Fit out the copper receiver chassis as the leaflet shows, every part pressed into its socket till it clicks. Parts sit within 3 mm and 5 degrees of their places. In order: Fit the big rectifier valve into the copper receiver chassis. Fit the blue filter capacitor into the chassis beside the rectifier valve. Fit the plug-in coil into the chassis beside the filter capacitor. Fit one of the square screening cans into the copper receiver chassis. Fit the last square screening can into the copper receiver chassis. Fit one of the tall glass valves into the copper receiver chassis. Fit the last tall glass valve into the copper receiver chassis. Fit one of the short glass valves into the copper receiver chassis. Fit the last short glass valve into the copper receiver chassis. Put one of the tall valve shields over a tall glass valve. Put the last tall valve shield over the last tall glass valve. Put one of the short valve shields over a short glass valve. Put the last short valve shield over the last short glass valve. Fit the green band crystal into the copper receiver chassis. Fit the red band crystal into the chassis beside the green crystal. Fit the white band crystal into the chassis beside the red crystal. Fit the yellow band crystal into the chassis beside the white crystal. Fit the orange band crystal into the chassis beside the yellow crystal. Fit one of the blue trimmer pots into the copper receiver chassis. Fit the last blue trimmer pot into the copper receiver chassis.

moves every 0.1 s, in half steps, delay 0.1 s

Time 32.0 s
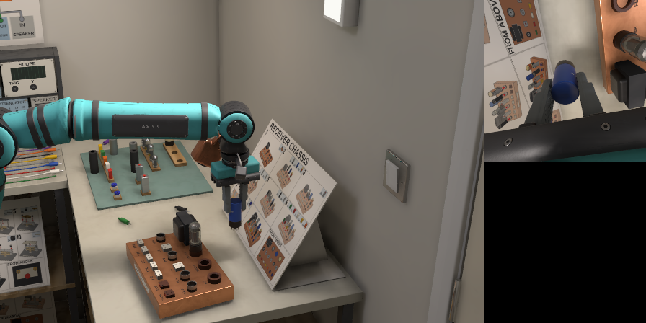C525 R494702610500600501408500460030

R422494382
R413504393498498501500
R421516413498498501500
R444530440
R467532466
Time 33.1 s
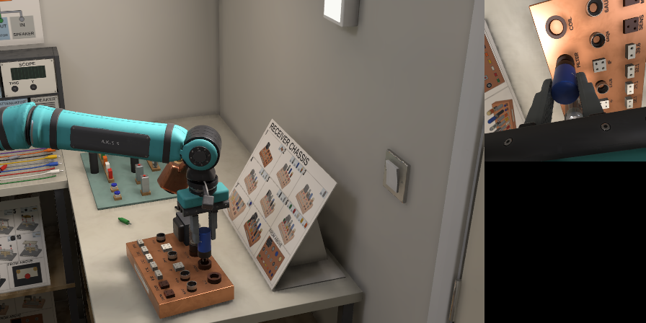C525 R478707588500600500409500459030

R498504499
R498508499
R498510499
R498512499
R498512499
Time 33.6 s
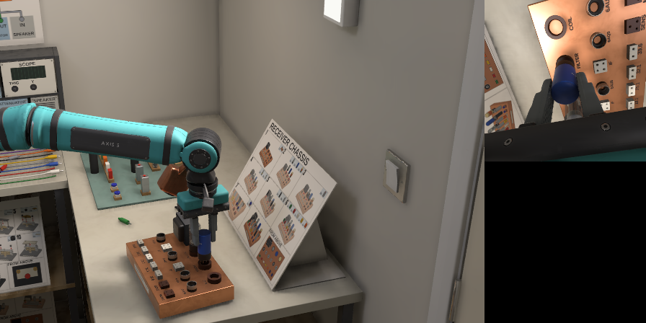C525 R478709588500600500409500459030

R498512499
R498514499
R499516498
R499518498
R499520498
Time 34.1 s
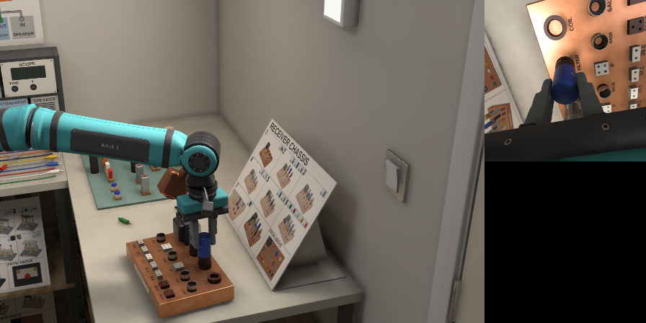C525 R478711588500600500409500459030

R499524498
R498524499
R498526499
R498530499
R499498498500500500500
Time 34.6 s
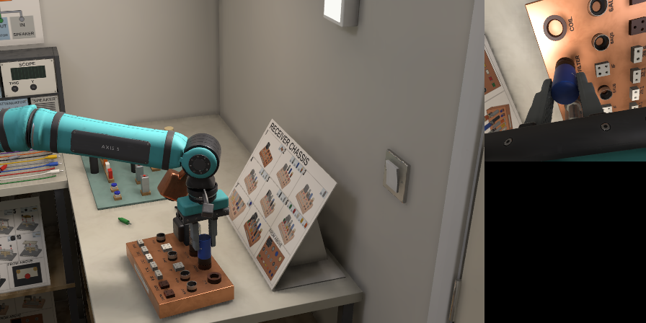C525 R478712588501600500409501459031

hold
hold
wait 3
R498498499500500500516
hold
hold
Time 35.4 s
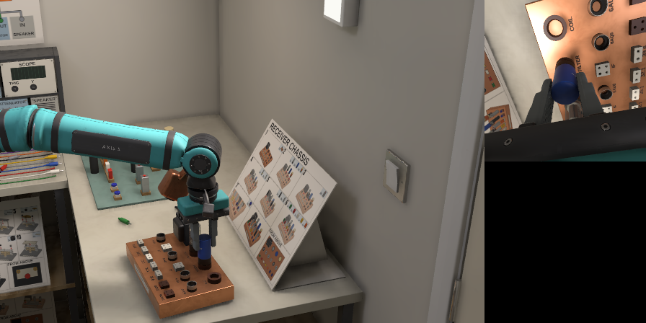C525 R478712588500600500409500459043

hold
hold
R498484499
R498466501
R493440519
R488422543
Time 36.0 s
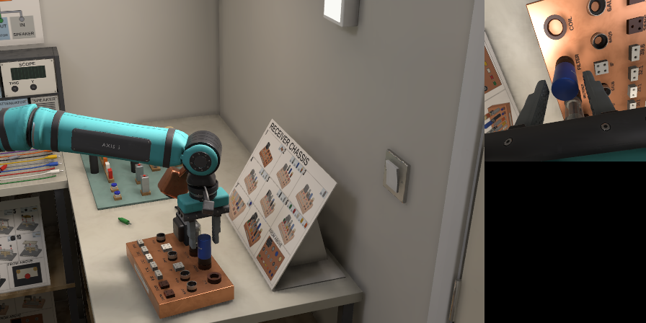C525 R478708589500600500409500459046

R480428577
R474448606502502499500
R470474626
R469492637
R467500640500502500500
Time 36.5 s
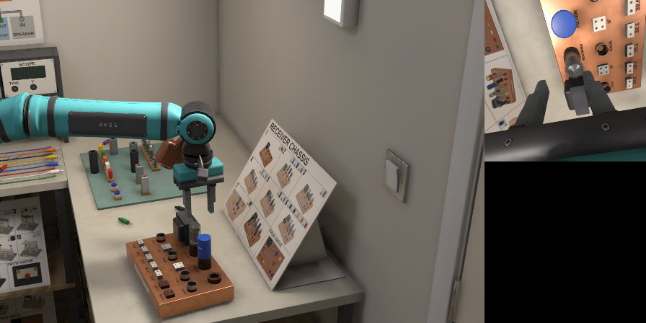C525 R473698610500600500408500460046

R466504642
R466504640
R466506640502502499500
R466506640
R466506642
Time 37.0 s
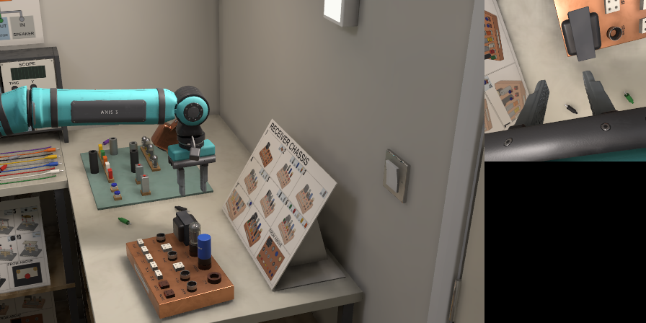C525 R467699639500600499408500461046

R468504642
R468506642502502501500
R468506642
R468506642
R466504642502502499500
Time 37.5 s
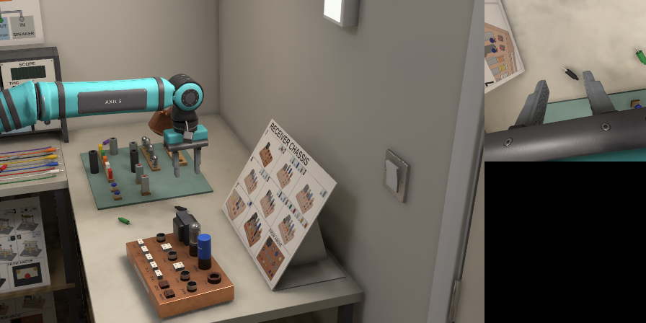C525 R461701669500600499408500462046

R466504640
R466506642
R468504642
R468506642502502499500
R468504642
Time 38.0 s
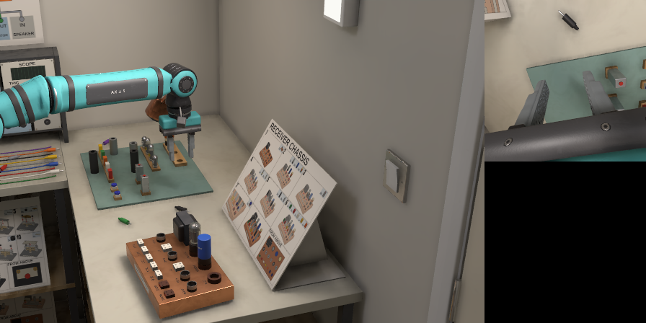C525 R454702698500600499407500463046

R468506642
R468504642
R468506642502502501500
R466504642
R466506642
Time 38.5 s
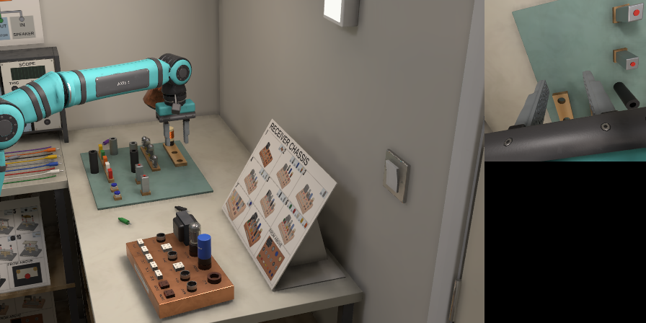C525 R448703727500600500407500464046

R466506642
R467506640500502500500
R467504640
R467504640
R466504640
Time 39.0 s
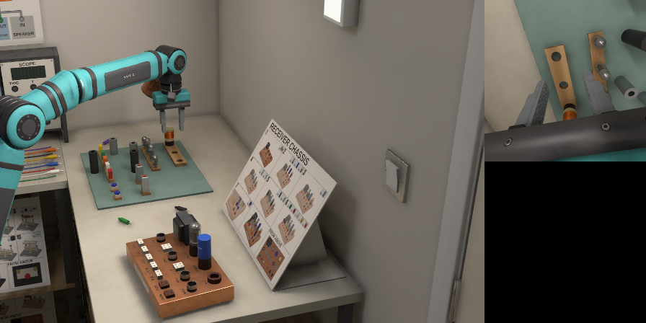C525 R442705756500600499406500465046

R466510636502502499500
R469516631
R473524604
R482532572
R489528539
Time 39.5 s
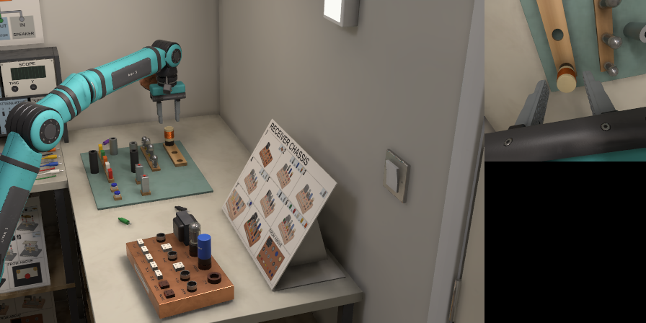C525 R436709781500600500406500466046

hold
hold
hold
hold
R498508499
R498520499
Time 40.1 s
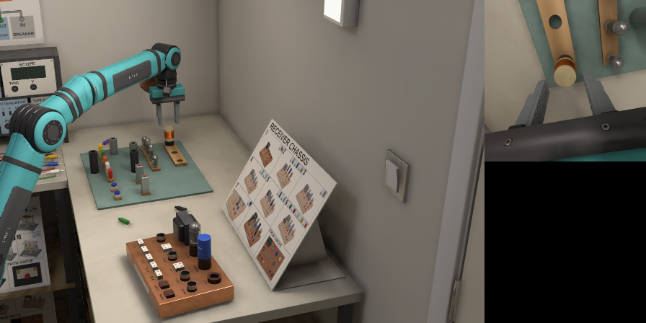C525 R436711783500600500406500466046

R498536499
R498544499
R498542499
R498536499
R498522499
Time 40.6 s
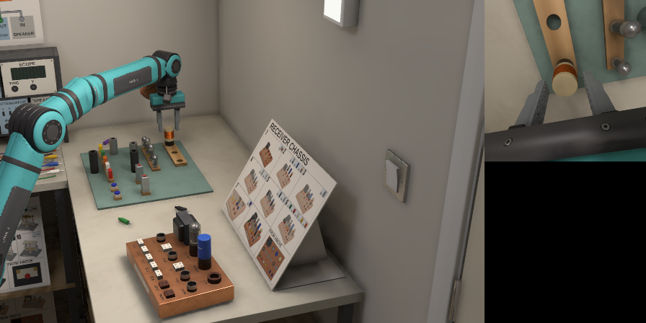C525 R436719783500600500406500466046

hold
hold
hold
R498496499500500500460
R498496499500500500460
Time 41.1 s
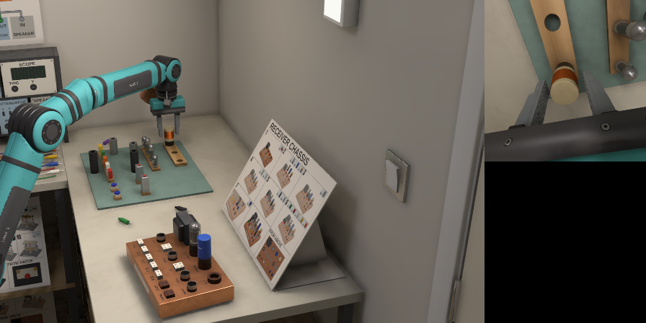C525 R436722783500600500406500466038

R498496499500500500462
hold
R499494498
R499478498
R501460489
R506446458
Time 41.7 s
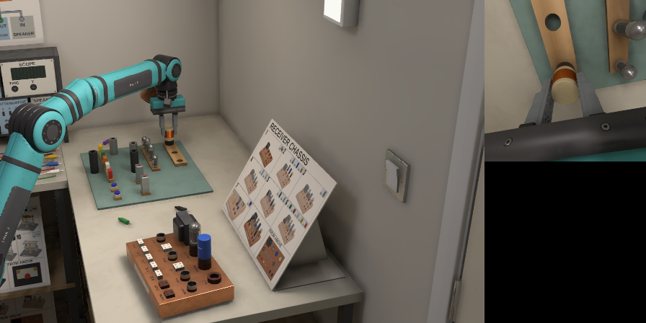C525 R436720783500600500406500466030

R516442422
R524450386
R529458368
R530470359500498500500
R531474357
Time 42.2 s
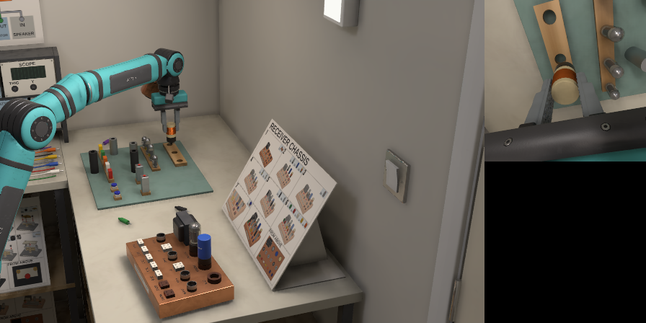C525 R441711762500600500406500466030

R531476355
R531476355
R531476355
R531476355498498501500
R531476355
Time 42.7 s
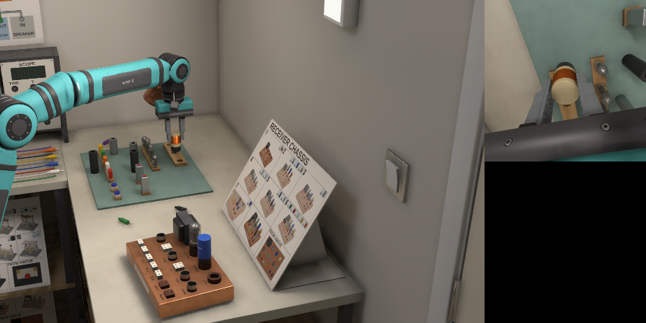C525 R448707733500600501406500465030

R529476355
R531476355499498498500
R531476355
R531476355
R531476355
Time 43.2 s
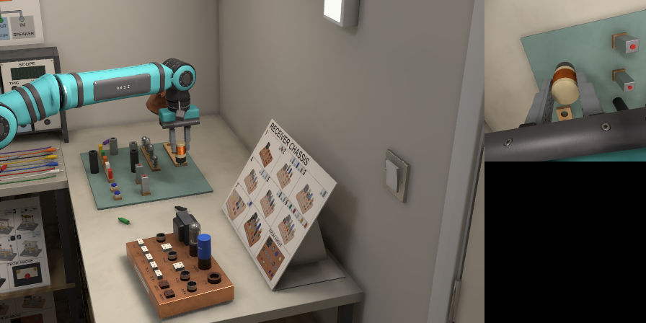C525 R454702703500600501407500464030

R531476357498498501500
R531476357
R531476357
R531476355
R531476355499498498500
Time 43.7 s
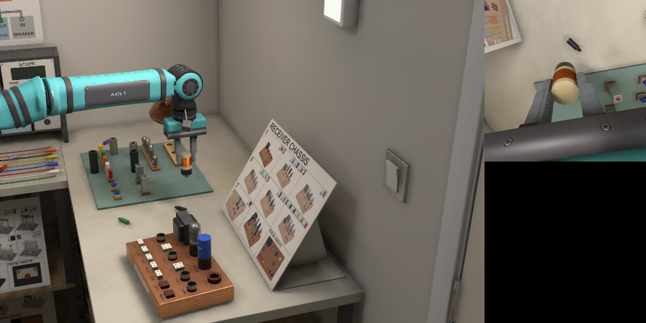C525 R461698674500600501407500463030

R533476354
R531476355
R533478354
R533476354498498501500
R533476354
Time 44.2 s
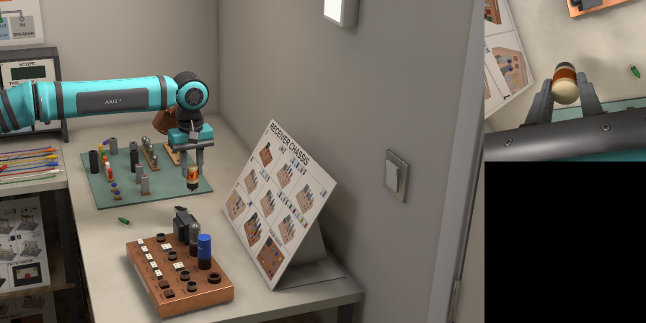C525 R468694645500600501408500462030

R533476354
R531478355
R531478357498498499500
R533476356
R533476354
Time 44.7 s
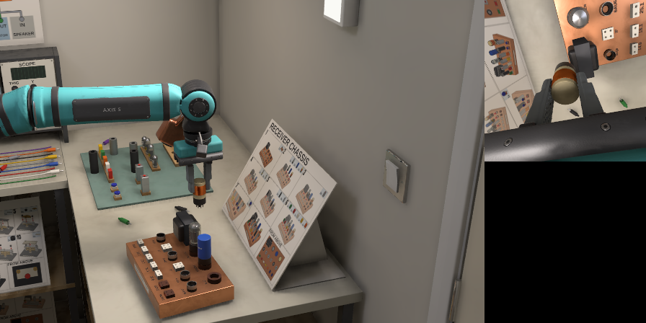C525 R475690616500600501408500460030

R533476354
R532480352
R533486356
R531514363498498501500
R527544377
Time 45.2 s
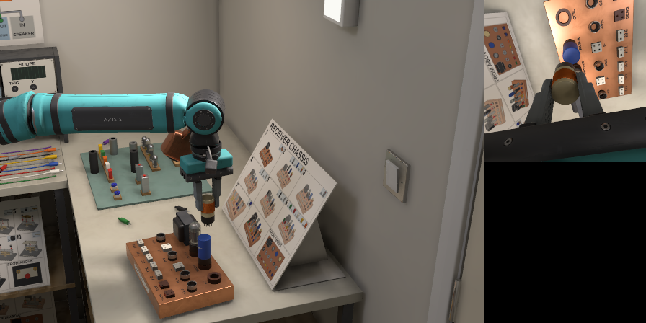C525 R481687586500600501408500460030

R518582409
R512604442499498498500
R506600473
R501580489
R499548496500500500500
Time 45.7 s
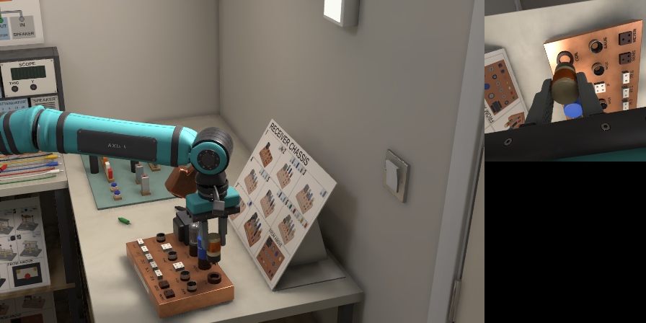C525 R484705574500600500409500459030

hold
hold
hold
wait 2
R498502499
R498506499
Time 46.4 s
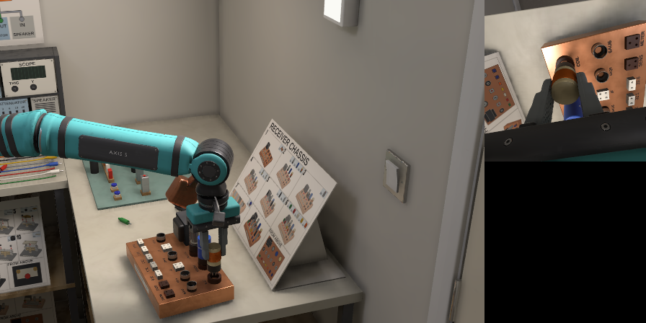C525 R484709574500600500409500459030

R498510499
R499510498
R499512498
R499512498
R498512499
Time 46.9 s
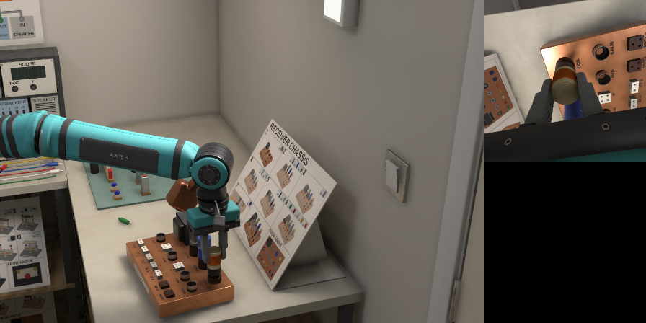C525 R484711574500600500409500459030

R498512499
R498512499
R498512499
R498514499
R498520499
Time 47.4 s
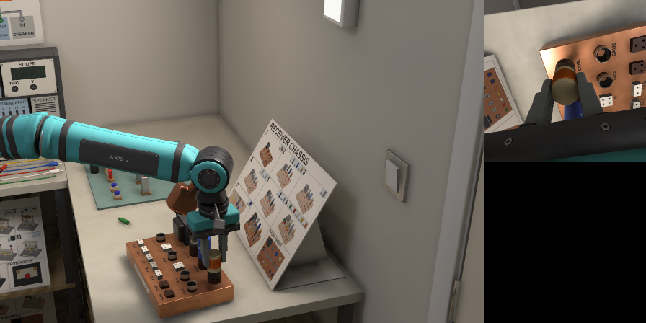C525 R484713574500600500409500459030

R498524499
R498528501
R498532499
R498536499
R498498499
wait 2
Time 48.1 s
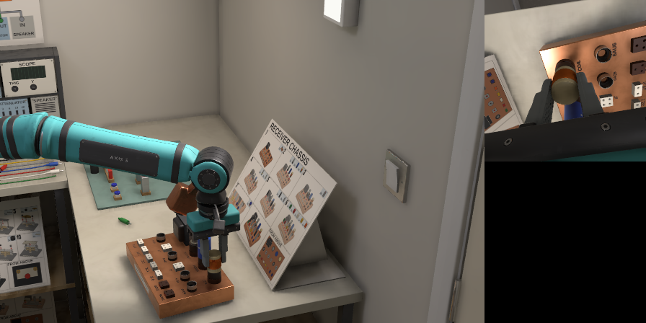C525 R484713574500600500409500459030

R498498499
hold
hold
R498498499500500500513
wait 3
R496488501
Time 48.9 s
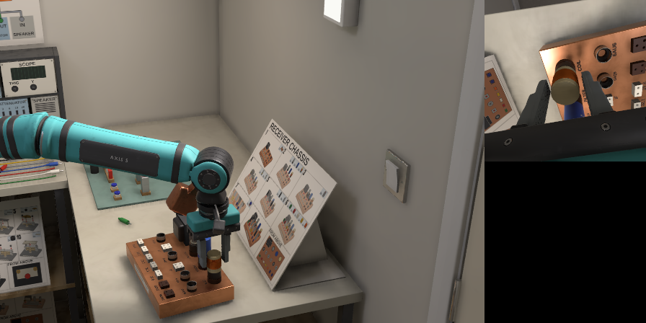C525 R484713574500600500409500459043

R495472506
R485460526
R470460559
R455470593500502500500
R446482617
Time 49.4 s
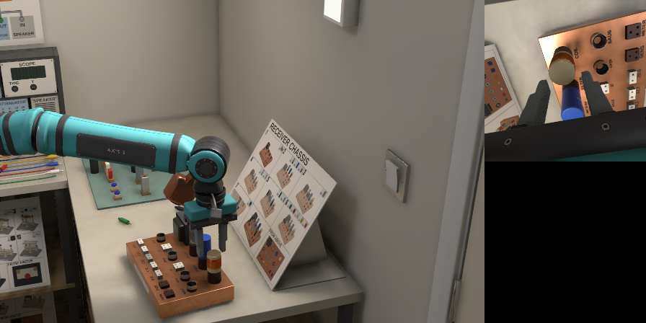C525 R481708582500600500409500459043

R440492625
R439498629502502499500
R437500630
R437502630502502499500
R437502630
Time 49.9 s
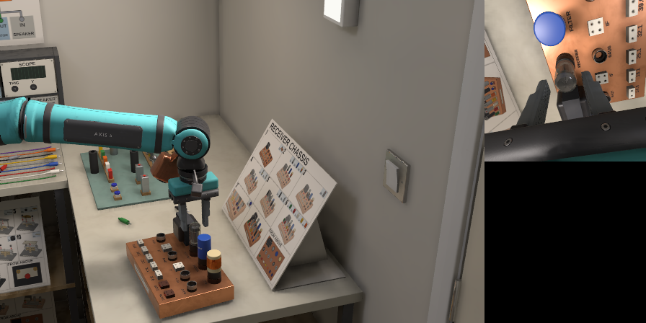C525 R469707609500600499408500461043

R438502632502502501500
R438500632
R438500632502502501500
R438500632502502499500
R438500632502502499500
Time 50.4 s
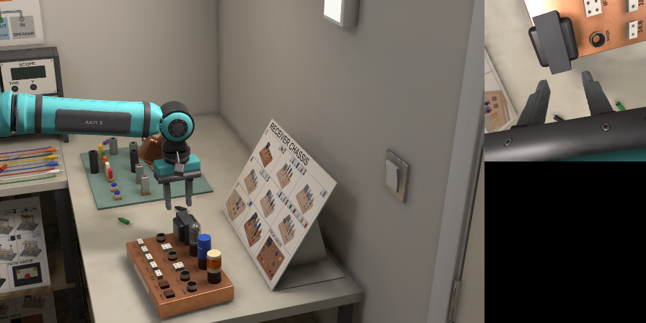C525 R456708636500600499408500462043

R436500633502502499500
R438502632
R438502632502502501500
R438502632
R438500632502502501500
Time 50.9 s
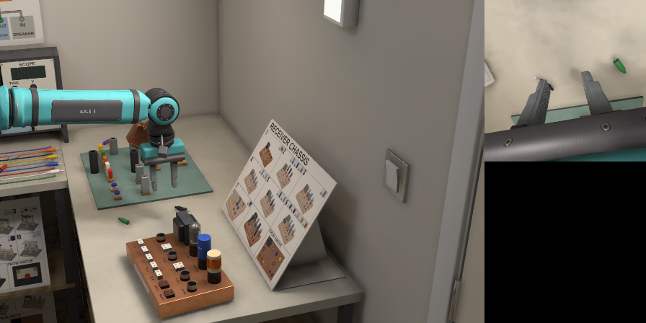C525 R444709663500600499407500463043

R438500632502504499500
R438500632
R436500633
R436500633
R438502632502502501500
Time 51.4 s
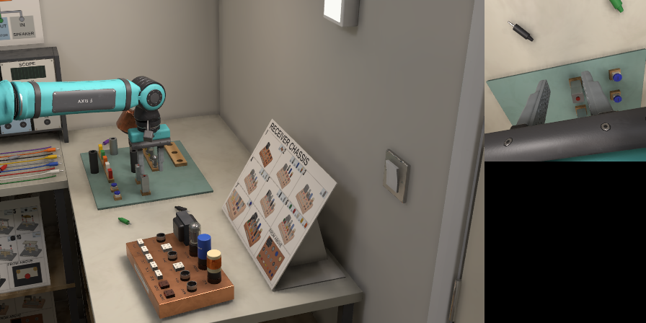C525 R432709690501600499406500465043

R439506629
R442512626
R449520608
R463530576
R476528545502502499500
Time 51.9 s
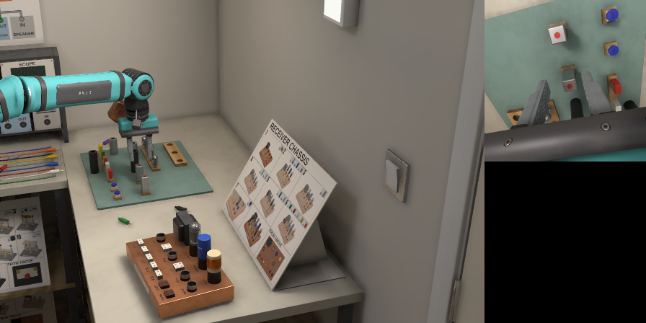C525 R421712714500600500406500466043

R489518520
hold
R498500501
hold
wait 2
R498508499
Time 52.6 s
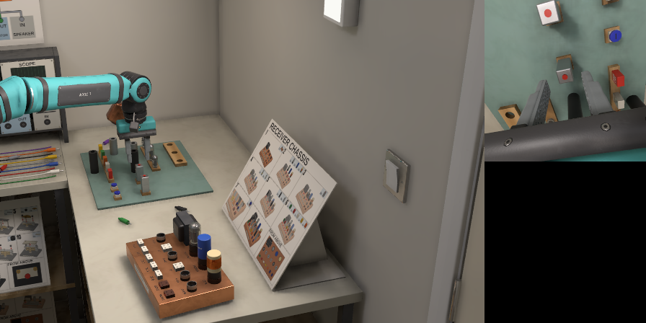C525 R420715716500600500406501467043

R497520497
R497534497
R499542496
R499542498500500500500
R498536499
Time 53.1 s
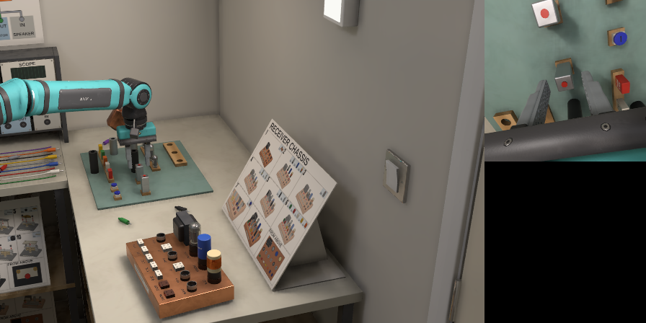C525 R420722716500600500406500467043

R498522499
hold
hold
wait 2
R498498499500500500460
R498498499500500500460
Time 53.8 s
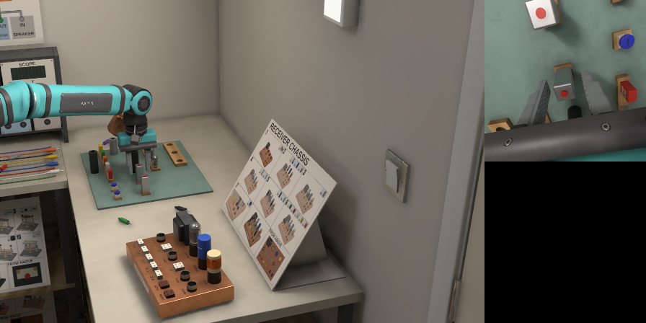C525 R420725716500600500406500467043

R498498499500500500460
R499498498500500500478
hold
hold
R498488499
R498472499
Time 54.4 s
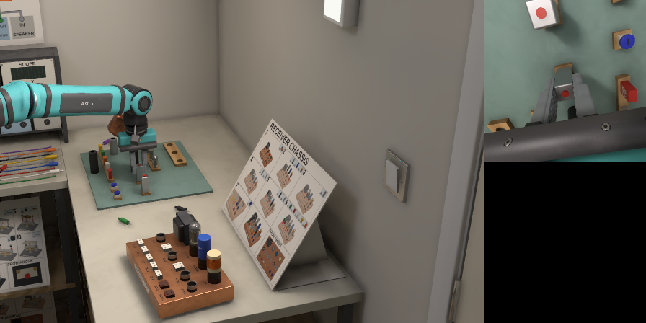C525 R420725716500600500406500467021

R498444494
R502416485500498500500
R509402462
R519406432500498500500
R527426404500498500500
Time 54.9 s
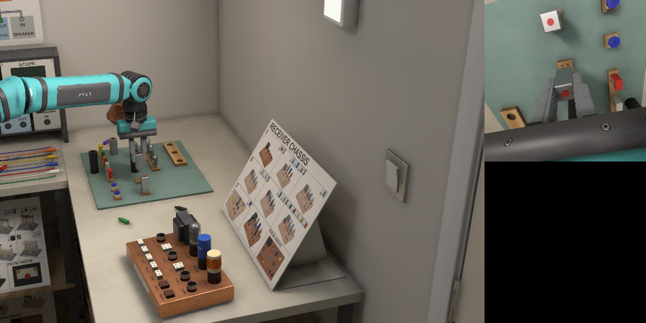C525 R421710711500600500406500466021

R534454385500498500500
R537476374
R537492367498496499500
R538498365
R538500365
